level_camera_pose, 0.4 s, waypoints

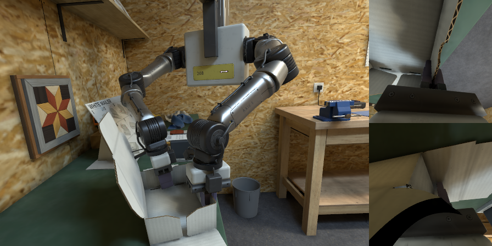R -79 320 584, 16 99 4, -25 0 97, 29. L 40 307 439, -3 100 0, 97 3 25, 2. Base. Camera 343, -1 22 97, 100 6 0
R480580396516599504475500597029 L510577360497600500597503525002 B500500500

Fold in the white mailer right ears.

R480580396516599504475500597001 L510577360497600500597503525000
